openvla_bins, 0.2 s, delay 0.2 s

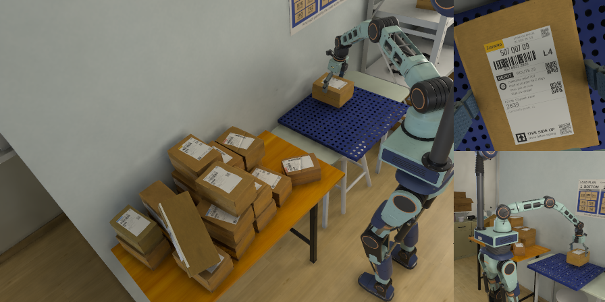R 584 -364 1967, 4 62 78, 72 -56 40, 133. Base. Camera 2027, -16 -71 -68

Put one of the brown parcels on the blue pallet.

128 128 128 128 128 128 236 131 115 128
